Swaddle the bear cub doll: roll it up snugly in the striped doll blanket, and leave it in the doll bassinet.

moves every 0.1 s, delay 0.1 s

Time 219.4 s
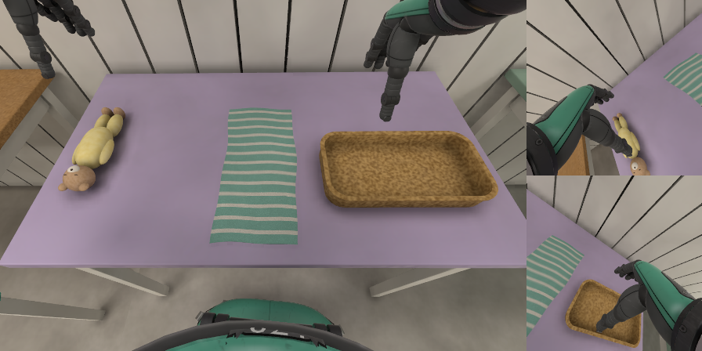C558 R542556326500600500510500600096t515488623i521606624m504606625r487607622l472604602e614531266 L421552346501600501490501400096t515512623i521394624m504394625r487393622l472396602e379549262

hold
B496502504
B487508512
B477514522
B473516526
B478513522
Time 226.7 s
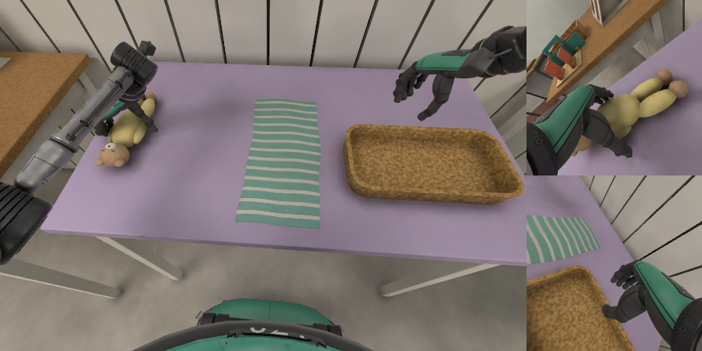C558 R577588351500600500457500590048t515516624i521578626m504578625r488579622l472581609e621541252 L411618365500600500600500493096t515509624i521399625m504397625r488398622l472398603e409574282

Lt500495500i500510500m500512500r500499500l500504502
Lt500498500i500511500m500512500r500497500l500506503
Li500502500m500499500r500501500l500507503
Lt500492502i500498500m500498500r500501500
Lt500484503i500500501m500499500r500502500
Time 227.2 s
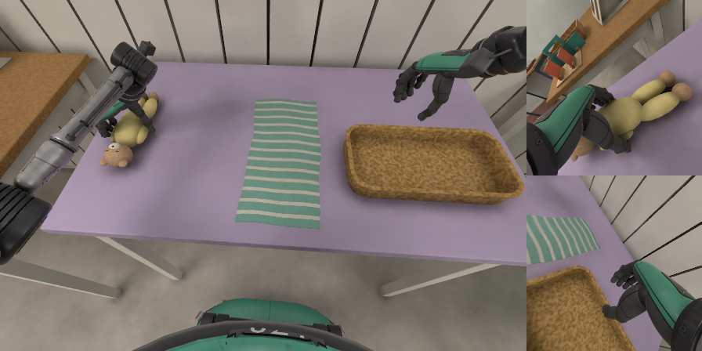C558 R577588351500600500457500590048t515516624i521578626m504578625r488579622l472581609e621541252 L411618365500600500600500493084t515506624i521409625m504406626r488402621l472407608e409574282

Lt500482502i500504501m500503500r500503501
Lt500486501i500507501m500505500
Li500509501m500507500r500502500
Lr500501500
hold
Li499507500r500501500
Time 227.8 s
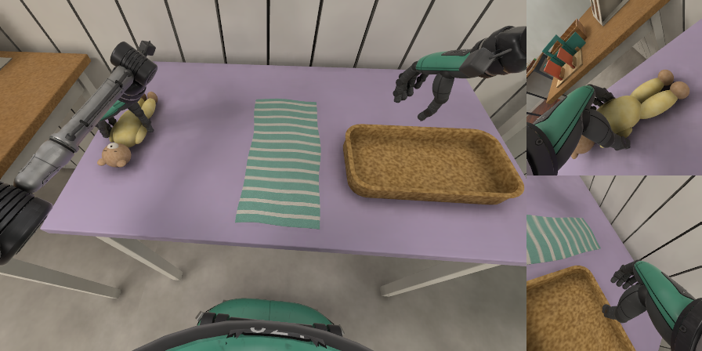C558 R577588351500600500457500590048t515516624i521578626m504578625r488579622l472581609e621541252 L411618365500600500600500493081t515502625i521407626m504405626r488403622l472409608e409574282

L500494500
L500485499
L505474499500502500500e494492503
L513467498500504500500e494491504
L522471496500509500500e496494502
L528482495500515500500
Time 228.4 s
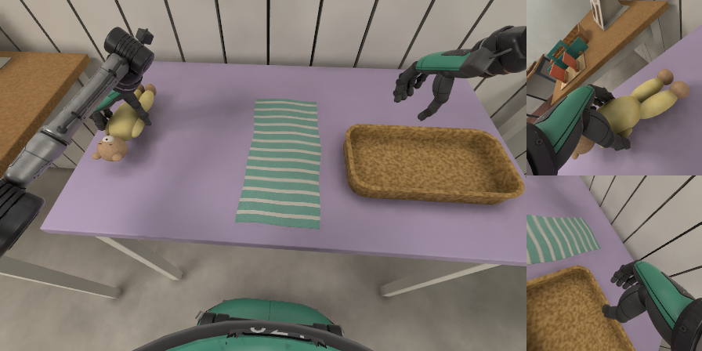C558 R577588351500600500457500590048t515516624i521578626m504578625r488579622l472581609e621541252 L414607365500600500599500489081t515502625i521407625m504405625r488404622l472409608e407571283

L533494493500518500500
L537500493499519500500
L539501493499520500500
L540502494500520500500
L539502493500519500500
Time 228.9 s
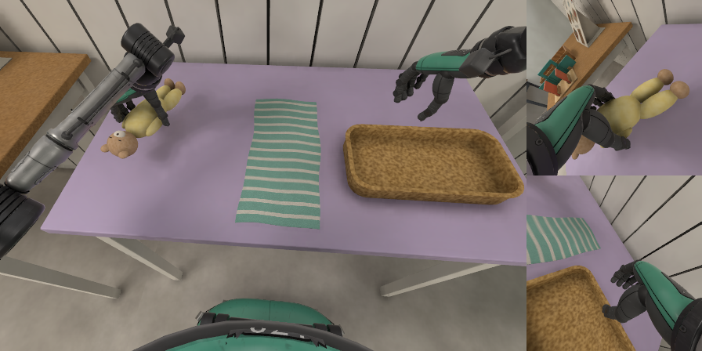C558 R578588351500600500457500590048t515516624i521578626m504578625r488579622l472581609e621541252 L431605362500600500591500458081t515502625i521407625m504405625r488404622l472409608e408574281

L539502493500519499500
L539501493500520499500e503502500
L539501493500520500500t499487501i500507501m501505500r500501500e504501502
L539501493500519500500e505501503
L539502493499519499500
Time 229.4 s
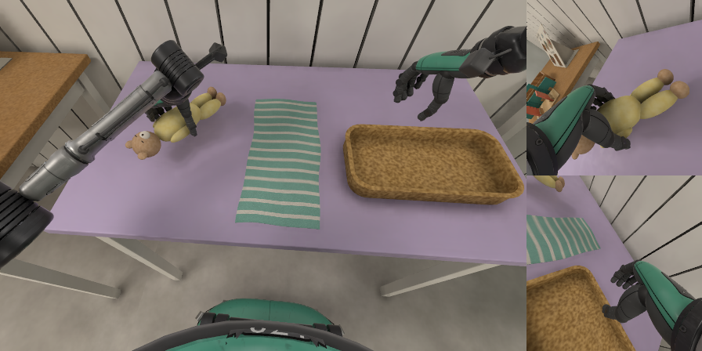C558 R578588351500600500457500590048t515516624i521578626m504578625r488579622l472581609e621541252 L451606358499600500571501430081t515502625i521407625m504405625r488404622l472409608e410576281

L539501493499519499500
L539501494500520500500
L539501493500520500500
L538501493500519500500
L539502493500519499500
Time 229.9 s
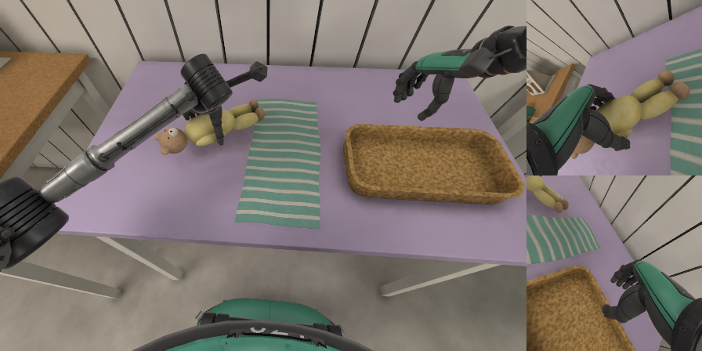C558 R577588351500600500457500590048t515516624i521578626m504578625r488579622l472581609e621541252 L471607355500600500544500410081t515502625i521407626m504405625r488404622l472409608e415577283

L539502493500519499500e509500505
L539501493500519500500e510499506
L538501493500519500500e511499507
L538502493500519500500
L536502494500519500500
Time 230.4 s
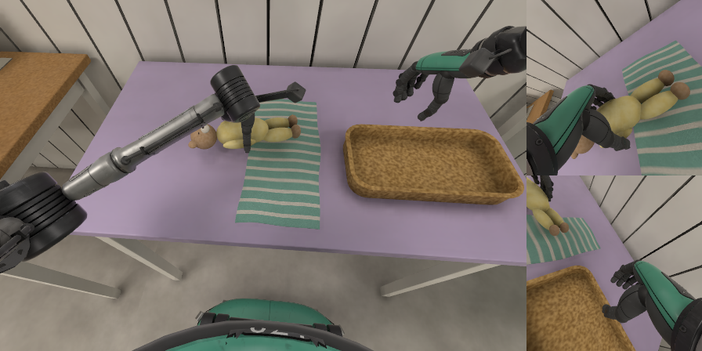C558 R577588351500600500457500590048t515516624i521578626m504578625r488579622l472581609e621541252 L491608352500600500511500401081t515502625i521407626m504405625r488404622l472409608e421577286

L532500495500516499500
L524500496500512499500
L515500497500507499500
L506499499500503500500
hold
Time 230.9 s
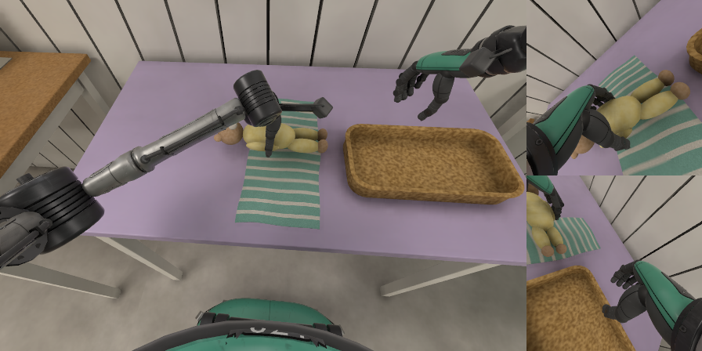C558 R577588351500600500457500590048t515516624i521578626m504578625r488579622l472581609e621541252 L503609350500600500490500401081t515502625i521407626m504405625r488404622l472409608e425577287

L499499500
hold
hold
hold
L500507499
L501515500
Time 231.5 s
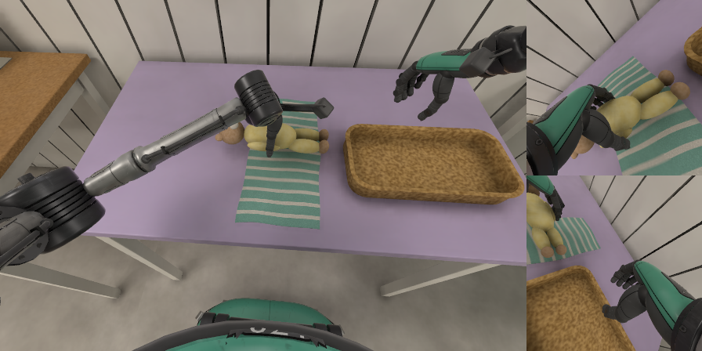C558 R577588351500600500457500590048t515516624i521578626m504578625r488579622l472581609e621541252 L503609350500600500489500401081t515502625i521407626m504405625r488404622l472409608e425578287

L501520500500499500500
L502518500t500490501i500505500m500504500
L501512499t500497500i500502500m500501500
Lt500501500i500499500m500499500r500499500
Lt500501500i500498500m500498500r500498500l500499499
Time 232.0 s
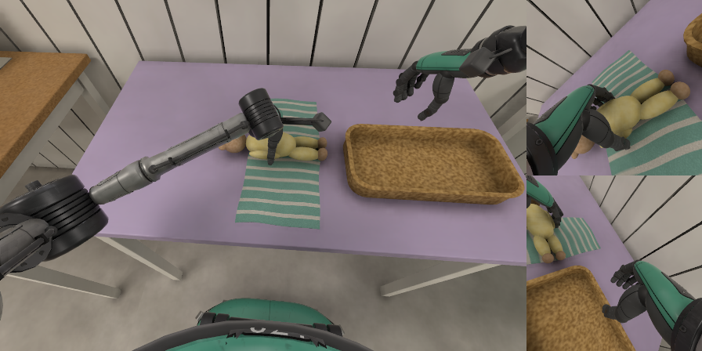C558 R577588351500600500457500590048t515516624i521578626m504578625r488579622l472581609e621541252 L504617350500600500490500400082t515503624i521407625m504404625r488404622l472409608e426580285

Lt500501500i500498500m500498500r500497500l500498499
Lt500502500i500498500m500497500r500497500l500496499
Lt500505499i500493500m500494500r500494500l500495498
Lt500510497i500489498m500490499r500491499l500490495
Lt500507498i500491498r500492499l500488494
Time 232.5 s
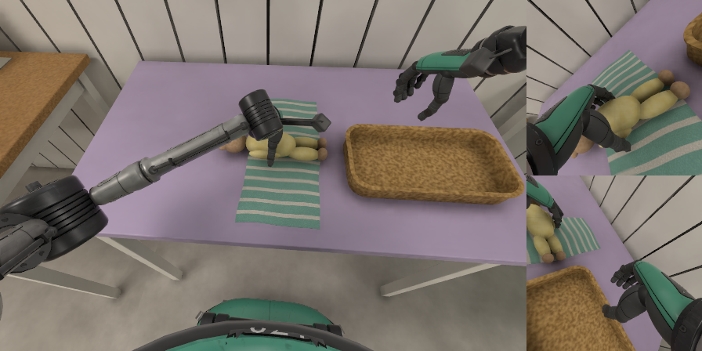C558 R577588351500600500457500590048t515516624i521578626m504578625r488579622l472581609e621541252 L504617350500600500490500400094t515508624i521399625m504398626r487397622l472405607e426580285

hold
Lt500502500
hold
hold
hold
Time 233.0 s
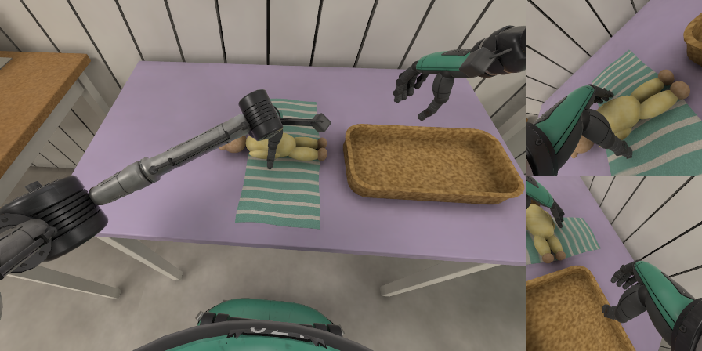C558 R577588351500600500457500590048t515516624i521578626m504578625r488579622l472581609e621541252 L504617350500600500490500400096t515515622i521392623m504392625r487391621l472394601e426580285

L499490500
L497480501e497492506
L495466502e496488509
R499500501 L493459505t500495502i500504502m500503501r500504501l500503502e496486511
R493503506 L492463512500505500500t500490502i500510502m500508501r500509501l500507504
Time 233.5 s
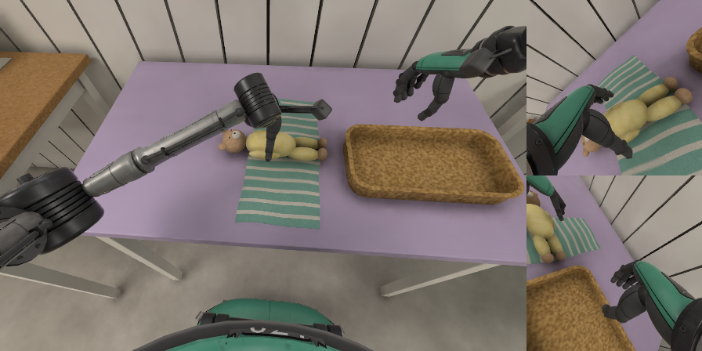C558 R577588351500600500457500590048t515516624i521578626m504578625r488579622l472581609e621541252 L502606351500600500490500400096t515513623i521394624m504393625r487392621l472394601e424576288

R485506514e491502519 L492475521500511500500t500488502i500512502m500512501r500512501l500509505
R474509524 L491488528499515500500t500490501i500510500m500512500r500512500
R466512532500500499500 L491496533499517500500t500488500i500510500m500511500r500511500l500505502
R461515536 L491500535500518500500t500489500i500510500m500512500r500511500l501507503
R460515538 L492501535501518500500t500490500i500511500m500512500r500512500l500508503
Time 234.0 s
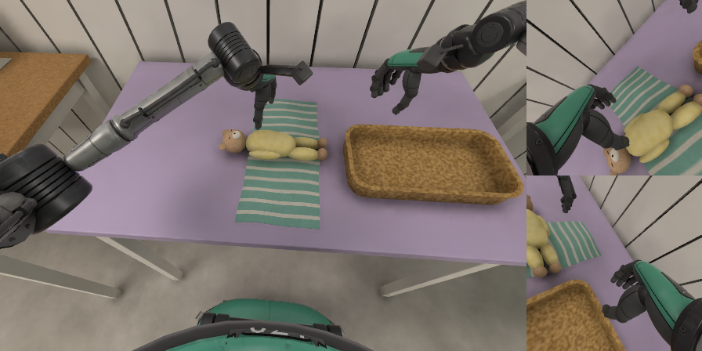C558 R564593363500600499457501590048t515516624i521578626m504578625r488579622l472581609e612544266 L498599364500600500466500406067t515494625i521412626m504412626r487411622l472406607e422570292

R460514539 L492502534500518500500t500499500i499500500m500503500r500505500l500509502
R460515538 L493503533500518500500t500496500i500501500m500500499r500505500l500509501
R460515536 L494505530501516500500t500500499i500502500m500503500r500502500l500501500
R462516533e456504530 L497508525501513500500t500497500m500505500r500503500l500503500
R467516525e462503522 L499511523501508500500t500496500i500504500m500505500l500503500
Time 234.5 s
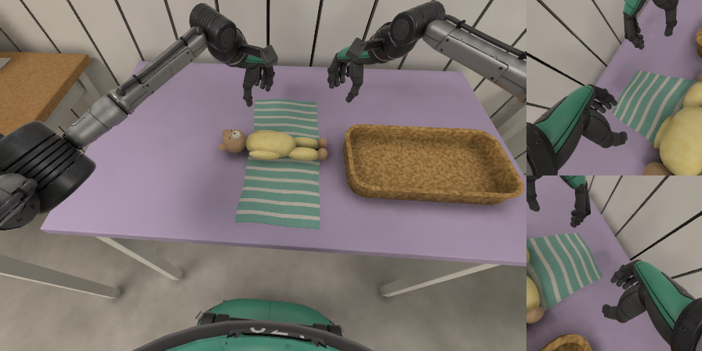C558 R545601382500600499457501590048t515516624i521578626m504578625r488579622l472581609e591548285 L495601380500600500440500420056t515489624i521418626m504419625r488420622l472415610e426564297

R473516517e469504515 L502514521i500502500m500501500
R478517510 L503516519t500490499i500505499m500501499
R479518506 L504518517t500499500i500501500m500501500
R481517503501499500500 L504517516t500495500i500504500m500502500
R484515502 L504515513t500503500i500499500m500500501
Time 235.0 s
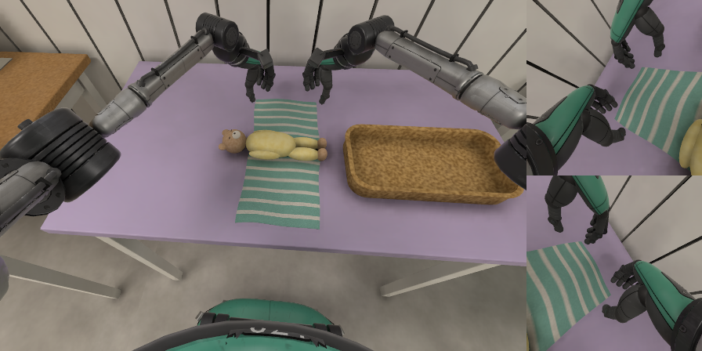C558 R533610387500600499456500590048t515516624i521578626m504578625r488579622l472581609e578551290 L497610390500600500438500422045t515482624i521422626m504422625r488421622l472419610e436562300

R491509501 L503509507
Lt500503500
hold
hold
hold
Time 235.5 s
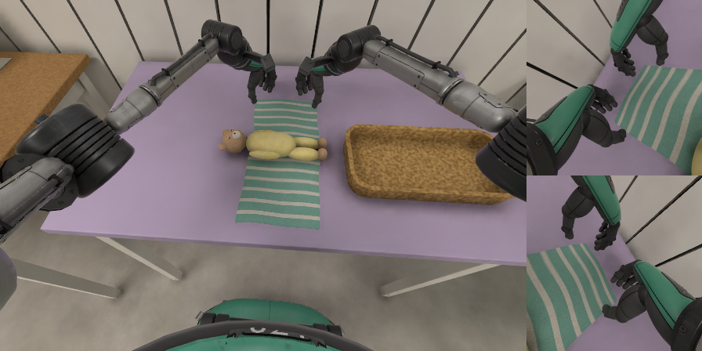C557 R530612388500600500456500590048t515516624i521578626m504578625r488579622l472581609e576552291 L498612391500600500438500421048t515485624i521421625m504422626r488421622l472419610e439562301

R500504497 L501507500
R500508494501500500500 L503513499501500499500
R500510494 L503516499
R501510496 L502514499
R499509498 L500513500
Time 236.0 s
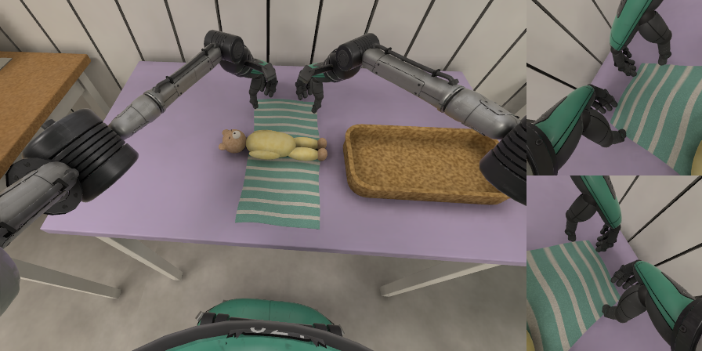C558 R530616386500600501456499590048t515516624i521578626m504578625r488579622l472581609e578554289 L499618391501600501438501421048t515485624i521421625m504422626r488421622l472419610e441564300

R500509499 L500511500
R500505500 L500507500
hold
L500502499
hold
hold
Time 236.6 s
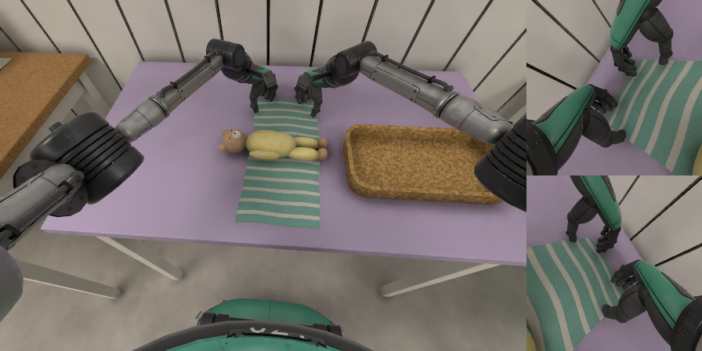C557 R530619386500600501456499590048t515516624i521578626m504578625r488579622l472581609e577555289 L499621391501600501438501421048t514485624i521421625m504422626r488421622l472419610e442564300

R500502500 Lm500500499
R500503500
R500503500
hold
Lt501499500
Lm500500501
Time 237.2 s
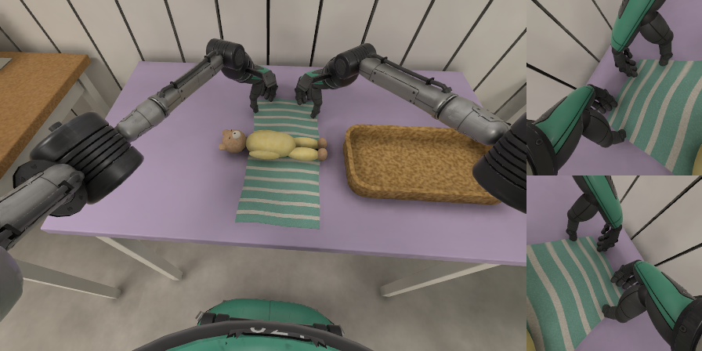C557 R530620386500600501456499590048t515516624i521578626m504578625r488579622l472581609e577556289 L499621391501600501438501421048t514485624i521421625m504422625r488421622l472419610e442564300

Lt502499501
R500501500 Li500501500
R500503500
hold
R500502500 Lt502500500
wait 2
R499502499t500505500i500495500m500495500r500495500l500496500 L501502499t501494500i500505500m500505500r500505500l500504500
R498502498 L501502497
R498502497500500501500i500495500m500495500r500495500l500496500 L501503496t500495500i500505500m500505500r500505500
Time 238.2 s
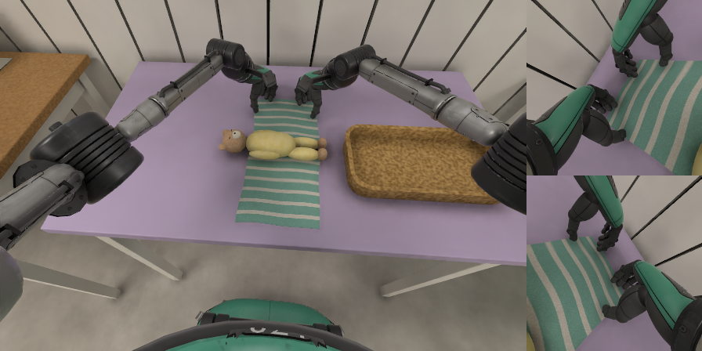C557 R530620386500600501456499590044t515517624i521576626m504576625r488576622l472578609e577556289 L499620391501600501438501421043t515483625i521425625m504425626r488423622l472421610e442565300

R498502497t500504500i500495500m500495500r500495500l500496500 L502503496t500495500i500505500m500506500r500506500l500504500
R498503497t500504500i500495500m500496500r500495500l500496500 L502503496500500499500t501495500r500506500
R498503497501500500500t501504500i500494500m500495500r500495500l500496500 L502503496t502495500i500505500m500506500r500506500l500504500
R498503497t501504500i500494500m500495500r500495500l500495500 L501504497t502494500i500504500m500506500r500506500l500504500
R497503497t501504500i500494500m500495500r500495500l500495500 L501504497501500500500t502494500i500505500m500506500r500506500l500505500
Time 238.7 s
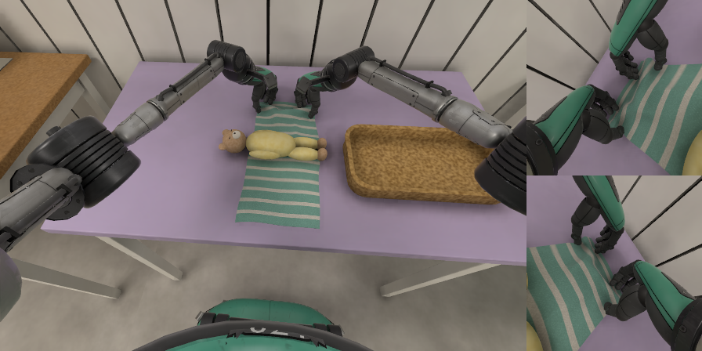C557 R529620385499600502456498590031t514522624i521568626m504568625r488568622l472572609e578557289 L500620389501600501438502421028t514476625i521432625m504433626r488432622l472427610e440566299

R497503497t501504500i500494500m500495500r500495500l500495500 L501504496t502494500i500505500m500506500r500506500l500505500
R498503497t501504500i500494500m500495500r500495500l500495500 L501504496t501494500i500505500m500506500r500506500l500506500
R498503497500500501500t502504500i500494500m500495500r500495500l500494500 L502504496500500499500t501494500i500505500m500506500r500506500l500506500
R498503496t502504500i500494499m500495500r500494500l500494500 L502504496t502494500i500505500m500506500r500506500l501506500
R498503496t501504500i500494499m500495500r500494500l500494500 L501504497t502494500i500505500m500506500r500506500l501506500
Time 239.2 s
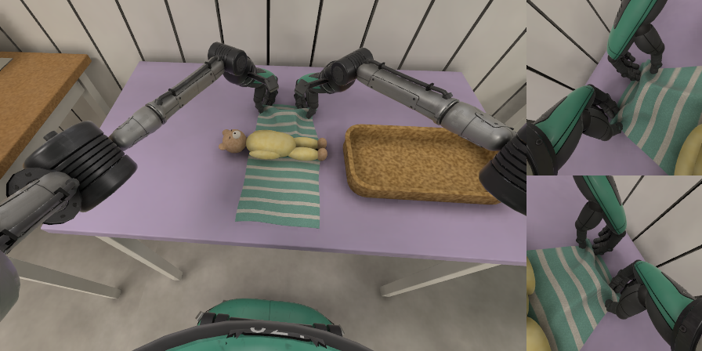C557 R528620383499600503456497590016t514528624i521558626m504560625r488560622l472563609e580557288 L501620388502600503438503422012t513468625i521440625m504443626r488442622l472436610e438567298

R498503497t501504500i500495500m500495500r500494500l500494500 L501503497t502494500i500505500m500506499r500506500l500506500
R497502497500500500500t501504500i500496500m500495500r500494500l501494500 L501503497t502494500i500505500m500506499r500506499l500506500
R497502497t501504501i500495500m500495500r500494500l501494500 L501503496t502494500i500505500m500506500r500506499l500506500
R498502497t501504501i500495500m500495500r500494500l500494500e503498500 L501503497t501494500i500506500l500506500
R499502498t501505500i500495499m500495500l500494500 L501503497t501492500i500507499l500506499
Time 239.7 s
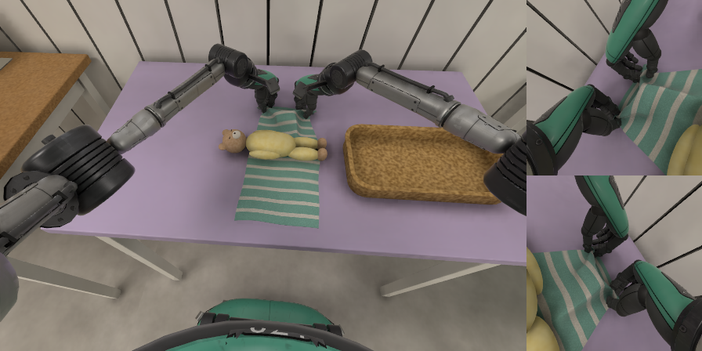C557 R527620382499600503456497590003t513534624i521551626m504552625r488550622l472554610e581557287 L501620386502600503438504422000t514462625i521446626m504450627r487452621l472446610e437568297

Rt502507500m500495500 Lt501493498i500505498m500503498
R499502499500500500500t502507500 L500503498t502487495i499507497m500506497
R499497498501501500500t502504499i500498499m500498499 L499499497500500500500t503480493i499511496m501508496l500501500
R499492496501501499500t502511497i499494498m500496498 L499492495501500500500t503478493i499512496e490498499
R500485494502501499500t502517494i499492496m500494497 L499485494502501500500
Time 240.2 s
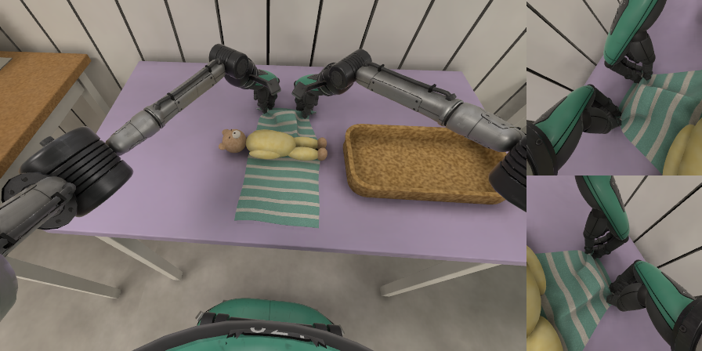C558 R527619381499600504457496590000t514535626i521548625m504549626r488547622l472549610e582556287 L501620385502600503438504422000t514461626i522449626m504450627r487453621l472451609e435569296

R499480493502501499500t503520493i499491496m501494497 L499480494503501501500
R499482494502501499500 L500483493502501501500
R499485495502501499500 L500486495501501501500
R500492497 L500492497
hold
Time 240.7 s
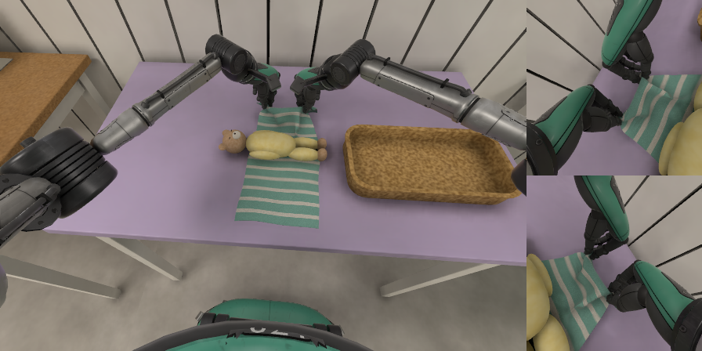C557 R526611378501600507458494591000t514537625i522549625m504549626r488547622l472549610e587554286 L501612383501600507437506423000t514460626i523449626m504449627r487453621l472451609e431568296

hold
hold
hold
R499492492503500500500 L500492493503500499500
R497484483507500499500 L499485485506500499500
R496477472510500499500 L497478475509500499500
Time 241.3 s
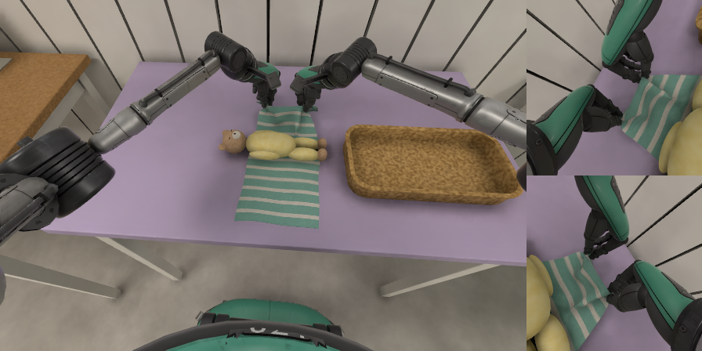C558 R526609376501600510458492591000t514537625i522549625m504549626r488547622l472549610e590553283 L501610381501600509437508423000t514460626i523449626m504449627r487453621l472451609e427569294

R495475464512499499500 L496475467510500499500
R495478457512500499500e530500478 L496477460511500498500
R494483454513500499500e526502477 L495482457511501498500
R494495454512500499500 L495490456511501498500
R494503457512500498500 L495496458511500498500
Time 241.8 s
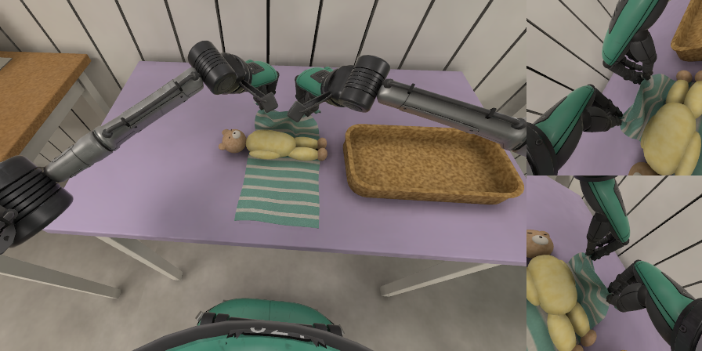C558 R524598358504595531458473587000t514537625i522549625m504549626r488547622l472549610e604554272 L498599364504596528437524426000t514460626i523449626m504449627r487453621l472451609e411573284

R495512461511500498500 L496506459511500498500
R495515466511499499500 L496511462511500499500
R497517473509499499500 L497515468510500499500
R497517478507500499500 L498516474509500499500
R498515483e501508492 L499516482506501499500
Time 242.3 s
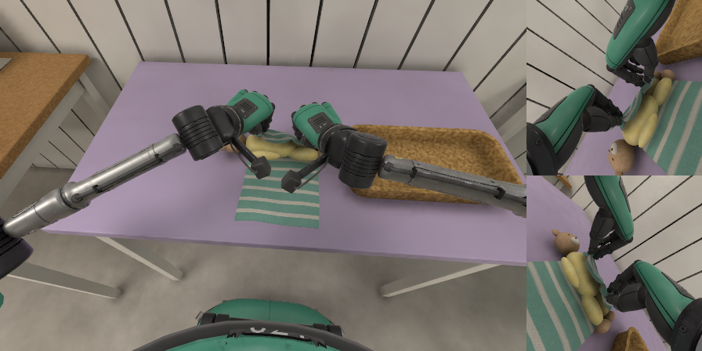C557 R522604342506588548457459580000t514537625i522549625m504549626r488547622l472549610e607563263 L496602347506589546438540432000t514460626i523449626m504449627r487453621l472451609e402580269

R498512486500500500500t502518494i498491496m500494497l500501500 L499514488t502480493m500508496
R499506493496500501500t502510496i499499499m499502498r499506501l499505500 L499508495497500500500t502489496i498503498m499500497r499493501l498494501
R500502498492500501500t501494499i500516502m499512500r499516501l498517501 L499502499492500501500t501507499i499488501m499487499r500486501l498485502
R500498502490500501500t501483500i500522501m500521500r499524500l499524501 L499498502489500502500t501520499i500480501m500481499r499477501l500479501
R500497502489500501500t500480501i499519500m501517500r500516499l500517500 L500498502489500502500t501522499i499478499r500483500l502480499e502491517
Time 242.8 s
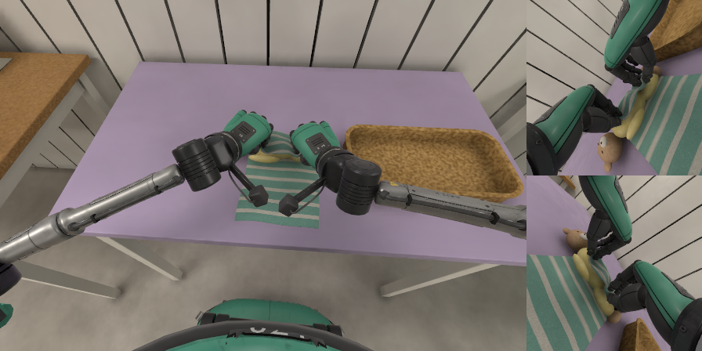C557 R521609337506590544457463582006t515536624i522558626m503556626r487558623l471560611e607563263 L496607343506590544438538431004t515462625i522444627m503442626r487442622l470440611e401580268

R500497502489500501500t500487500i499512499m501514499r501509499l501507499 L500498502489500502500t500515499m501488499r501491499
R501497502489500501500r501506499l502506499 L500498502489500502500i499494499r501494499l501493499
R501498502489500501500t500499500 L500498502489500501500t500501500m500496500
R501499502489500501500 L500498501490500501500
R501499502490500501500 L500499501490500501500
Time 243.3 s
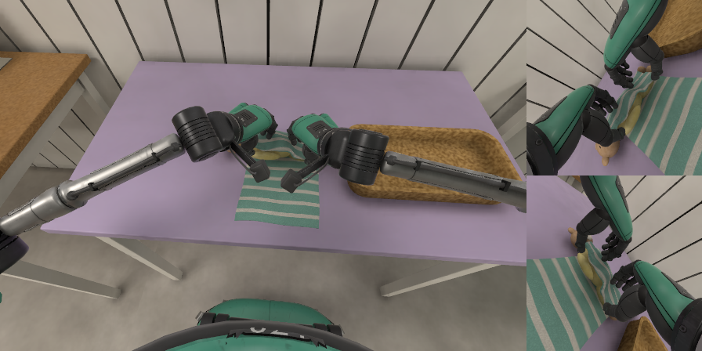C558 R521608337503597526458478588040t515519624i521574625m504574625r487575621l473576610e607559267 L496606343504597526437522426041t515481624i521425626m504426625r488426621l472423609e403576275

R500499502490500501500 L500499502489499502500
R500499501489500501500 L500499502489499502500
R500500501489500501500 L500499502490500502500
R501500502489500502500e497492508 L500500502490500501500
R500500501490500502500 L500499501490500501500
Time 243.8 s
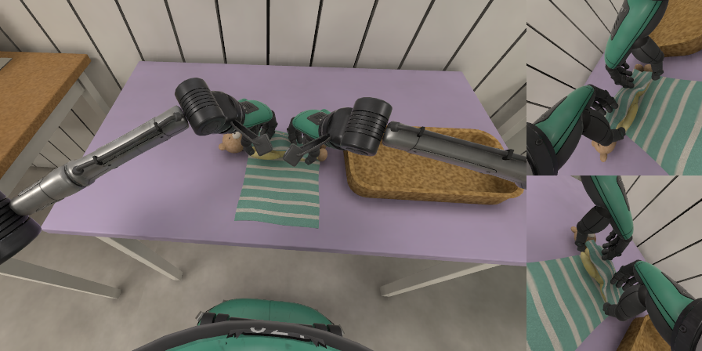C558 R521608337501600507458494591040t515519625i521574625m504575625r487575621l473577610e605556270 L496606343501600508436507423040t515481624i521425626m504426625r488425621l472423609e407575280

R500500494 L498500494
R498502486498500500500 L498501487
R498504481 L497503481
R498506480 L498503480500500500500
R498509482 L498505481
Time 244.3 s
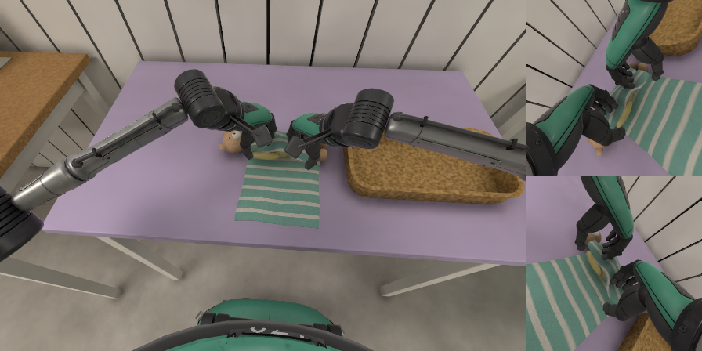C558 R520609332500600500458500591040t515519625i521574625m504575625r487575621l473577610e606556269 L495606337500600501437501423040t515481624i521425626m504426625r488425621l472423609e405575278

R498512484 L498507482499500500500
R498514485 L498509482
R499513484 L498510483
R500507479 L498511484
R502501472 L497512484
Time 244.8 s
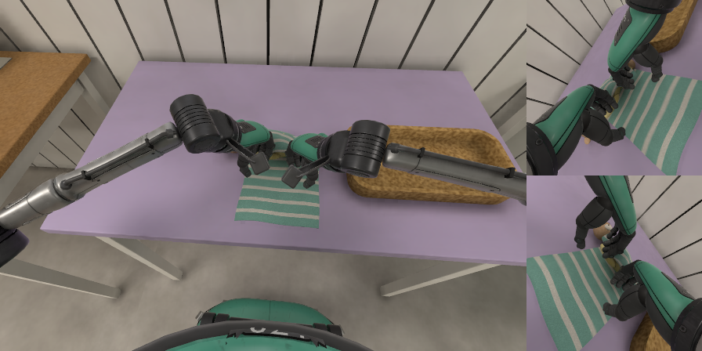C558 R520615324500600500458500591040t515519625i521574625m504575625r487575621l473577610e608559265 L494611328500600500437500423040t515481624i521425626m504426625r488425621l472423609e402576273

R504495464500499500500e513495485 L496509480
R505493461e515493483 L494504475
R504493466499499500500 L492498468500499500500
R503496474499499500500 L491496464
R502497486 L491496468500499500500
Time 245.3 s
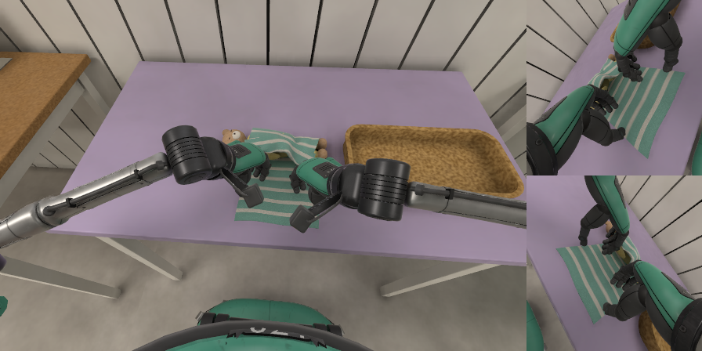C557 R521613307500600500457500590040t515519625i521574625m504575625r487575621l473577610e614557258 L491613316500600501437501422040t515481624i521425626m504426625r488425621l472423609e395576266

L493497477499499500500
L497498488
L499499496
hold
hold
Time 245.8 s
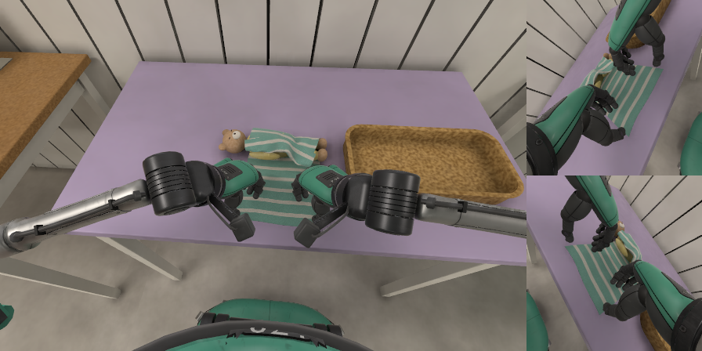C558 R522612305500600500457500590040t515519625i521574625m504575625r487575621l473577610e614557257 L489613308500600500438500421040t515481624i521425626m504426625r488425621l472423609e392574263

hold
R498494507500503500500 L501495507501502499500
R497489516500508500500 L501489516503504498500
R496484523500511500500 L501482528504506497500
R496483527500513500500 L501479536504507496500e499488515
R496483532500515500500 L503478542505508495500
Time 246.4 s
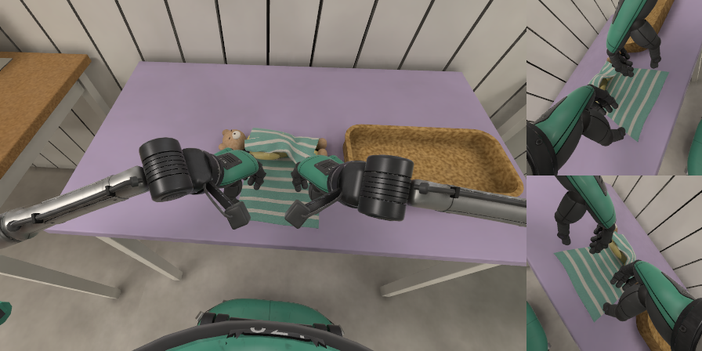C557 R520608311500600500467500594040t515519625i521574625m504575625r487575621l473577610e610558263 L489607316503600504434505425040t515481624i521425626m504426625r488425621l472423609e392571267

R496485537500516500500 L504482545505508495500
R498489540501516499500e480499524 L505488547504507496500
R500493542501515499500 L506493548503506497500
R501498541501513500500 L507496549503506497500
R502502536500512500500 L507498548503506497500
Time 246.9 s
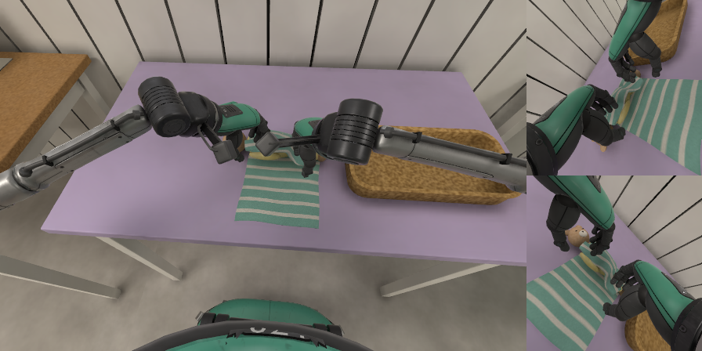C557 R520602330500600500493500600040t515519625i521574625m504575625r487575621l473577610e600558274 L492601339511599509425514435040t515481624i521425626m504426625r488425621l472423609e399570277

R502506528500509500500 L506500541502505498500
R501509520501506500500 L504503532502504498500
R501513510501503500500 L502509519
R500515503 L501514508
R500515500 L500516501
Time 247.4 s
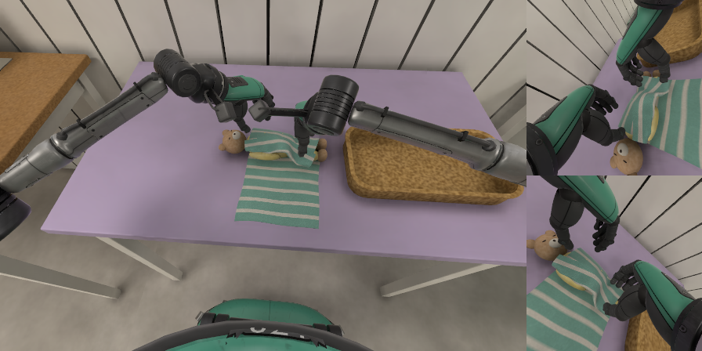C557 R520607341500600500505500600040t515519625i521574625m504575625r487575621l473577610e595561277 L495603356515598511421518441040t515481624i521425626m504426625r488425621l472423609e405571282

R500514499e500502499 L500515499501500499500
R500509499 L500509499
hold
R499500496i501500500 L499501496
R499500493 L499501492501500499500t501500500
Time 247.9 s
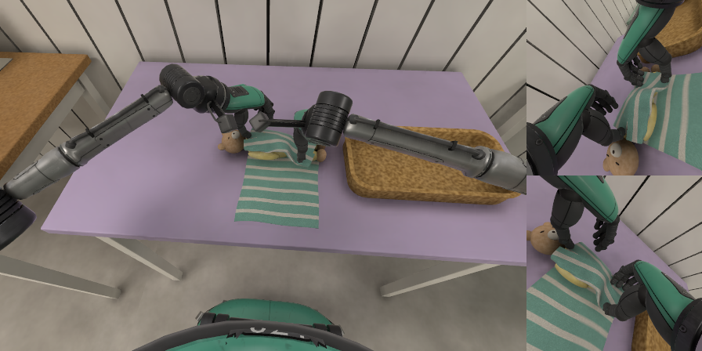C557 R520611342500600500505500600040t515519625i520574625m504575625r487575621l473577610e595561276 L495607356516598512421519441040t514481624i521425626m504426625r488425621l472423609e405572281

R498499491 L498502489
R498498490 L498502488501500498500
R498498489 L499502488501500498500
R498500489 L499502488501500498500
R498501489i501499500 L498502487501500498500t502500501
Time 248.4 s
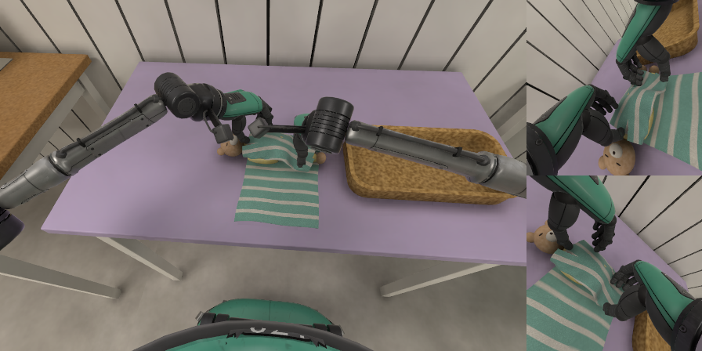C557 R520611337500600500505500600040t515519625i521575625m504575625r487575621l473577610e597562275 L494607351518597514422522442040t513480624i521425626m504426625r488425621l472423609e401572277

R498502488 L498503485502500497500t503500501
R497505487 L497503484503499496500
R498508488 L498504482503500495500i500502500
R498512488499497500500i501498500m499500501 L498505481502499496500t502500500i501504500
R499516487498494500500 L498506480501498497500
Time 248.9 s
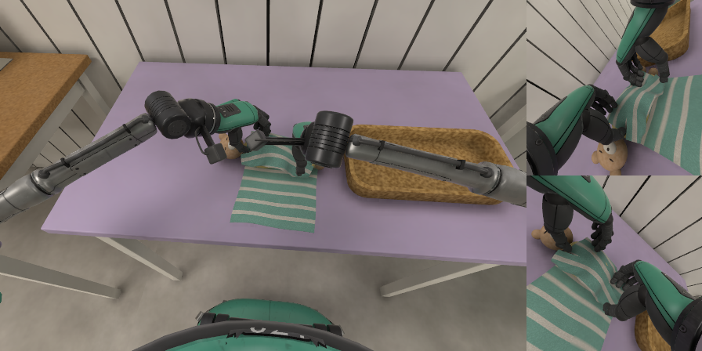C557 R519611332500600502505498600041t515519625i521575625m505575625r487575621l473577610e598563273 L492608345524595519424530442042t516481625i519422626m504426625r488425621l472423609e395573269

R500517486498490500500 L498508479499497500500t500500499i502507499
R501520482496487500500 L498510480496496503500t499500500i502508499
R501520479495485500500i502496499 L499513479493495507500t498500500i501509499
R502518478494484500500m501495502e516495488 L499518479490494510500t499495499i500504499m502503500r500502500l500503500
R503513475494485500500i499501500m502494502e517493487 L498524480486493513500t500490498i499505499m502507500
